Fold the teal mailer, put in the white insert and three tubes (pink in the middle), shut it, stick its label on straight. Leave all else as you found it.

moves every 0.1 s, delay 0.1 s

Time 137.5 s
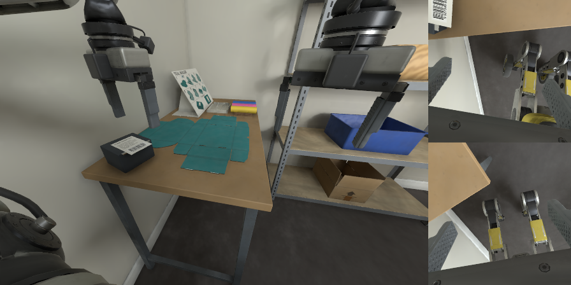C530 R544531305500600500586500449110e582490246 L457531322500600500586500448110e399494283 E531530

hold
E490508
E465529
E433555
E407576
E399582
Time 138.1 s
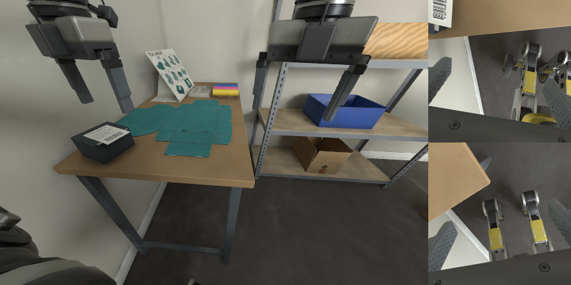C541 R525527314500600500595500469110e576486265 L437527312500600500595500469110e389489261 E518541

E413571
E443546
hold
hold
hold
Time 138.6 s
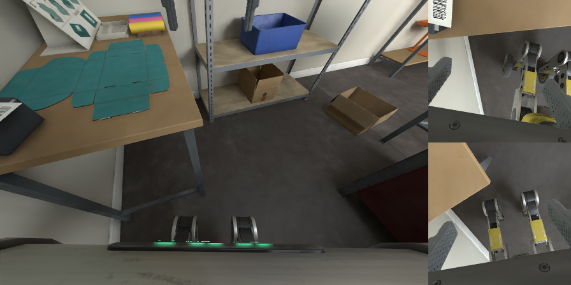C555 R498522321500600500600500499110e561480289 L414521291500600500600500499110e384484228 E500555

hold
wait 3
R500498500 L500498500
R500493500e500493500 L500493500e500493500
R500488500e500487500 L500488500e500487500
R500484500e500482500 L500484500e499483500
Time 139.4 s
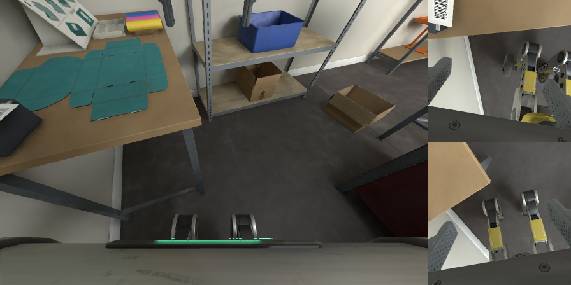C555 R497522321500600500600500500110e561480289 L414521291500600500600500500110e384484228 E500555

R500480500e500481500 L500480500e500481500
R500476500e499479500 L500476500e501478500
R500474500e499478499 L500474500e502477500
R500476500e499478499 L500477500e501478500
R500479500e500479500 L500479500e500479500
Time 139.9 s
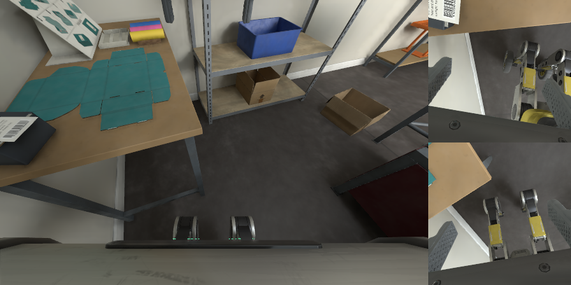C555 R497520321500600500600500500110e560480289 L414520291500600500600500500110e385483228 E500555

R500481500e500480501 L500480500e500479500
R500480500e500480500 L500479500e500479500
R500480500e500480500 L500481500e500480500
R500479500e500480500 L500480500e500480500
R500480500e500480500 L500480500e499480500
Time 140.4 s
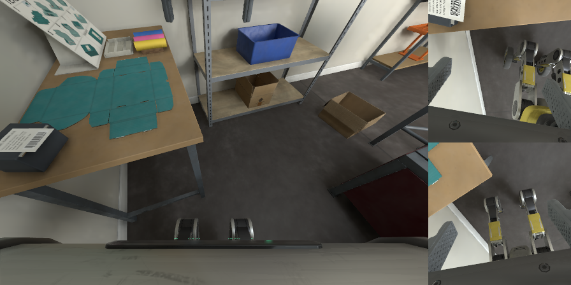C555 R497520321500600500600500500110e560480289 L414520291500600500600500500110e385483228 E500555

R500480500e500479500 L500479500e500479500
R500480500e500479500 L500480500e500479500
R500479500e500479500 L500479500e500479500
R500480500e500479500 L500480500e499480500
R500480500e500479500 L500480500e499480500
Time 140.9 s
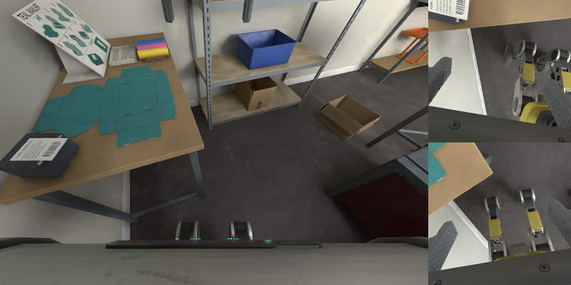C555 R497520321500600500600500500110e560480289 L414520291500600500600500500110e385483228 E500555

R500479500e500479500 L500479500e500479500
R500479500e500479500 L500479500e500479500
R500480500e500479500 L500480500e500479500
R500479500e500479500 L500480500e500479500
R500479500e500479500 L500479500e500479500
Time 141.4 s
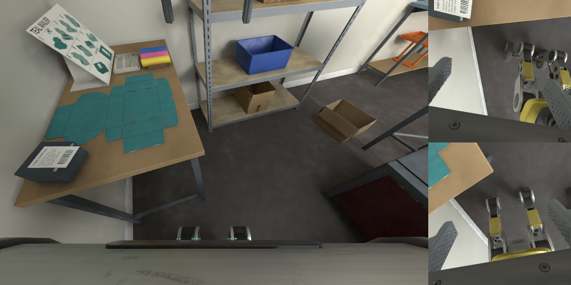C555 R497520321500600500600500500110e560480289 L414520291500600500600500500110e385483228 E500555

R500479500e500480500 L500479500e500479500
R500481500e500480500 L500480500e500480500
R500481500e500480500 L500480500e500480500
R500482500e501481501 L500482500e499481500
R500486500e502482502 L500486500e498483500
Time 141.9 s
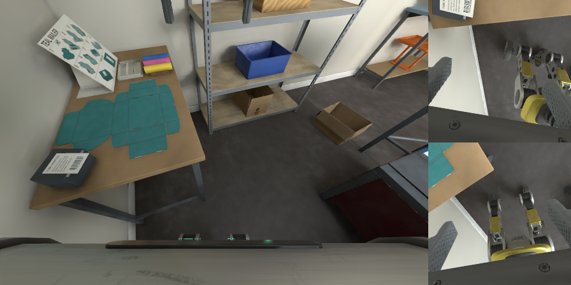C555 R497521321500600500600500500110e560480289 L414520291500600500600500499110e385483228 E500555

R500492500e501488501 L500492500e498489500
R500496500
L500499500
hold
hold
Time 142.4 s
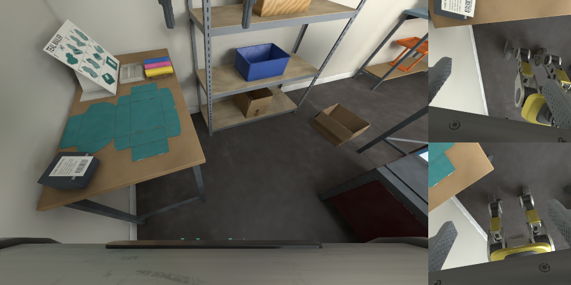C555 R497522321500600500600500500110e561480289 L414521291500600500600500499110e384484228 E500555

hold
hold
B500500495
B500500485
B500500474
B500500463
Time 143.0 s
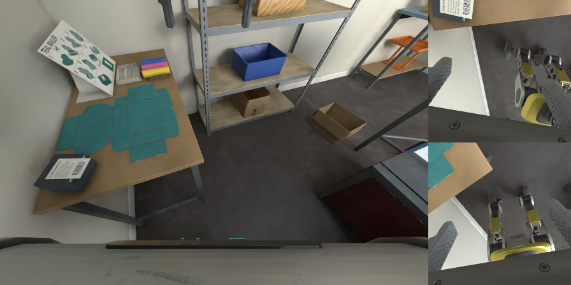C555 R497522321500600500600500500110e561480289 L414521291500600500600500499110e384484228 E500555

R501500500 L501500501 B500500453
R501500500 B500500443
B500500436
R501500500 B500500430
R501500500 B500500425
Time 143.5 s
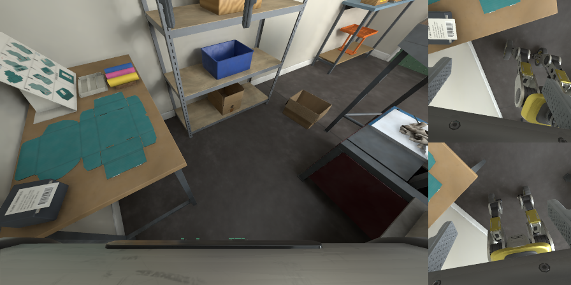C555 R497522321500600500600500500110e561480289 L414521291500600500600500499110e384484228 E500555

B500500422
L501499500 B500500421
B500500421
L500500500 B500500423
B500500427
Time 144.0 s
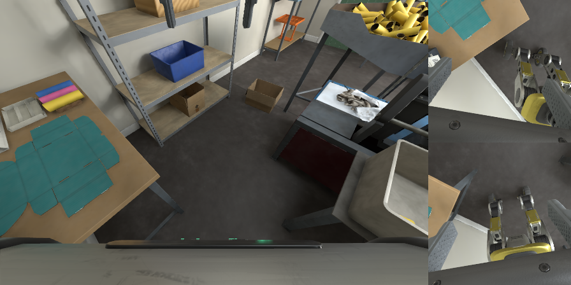C555 R498522321500600500600500500110e561480289 L414521291500600500600500499110e385484228 E500555

B500500433
B500500440
B500500448
B500500457
B500500468
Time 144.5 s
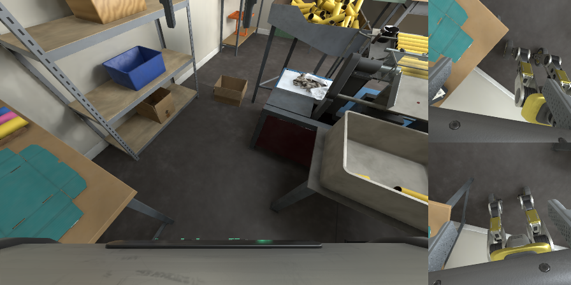C555 R498522321500600500600500500110e561480289 L414521291500600500600500500110e384484228 E500555

R499500500 L499500499 B500500479
B500500490
R498500500 L499500499
hold
hold
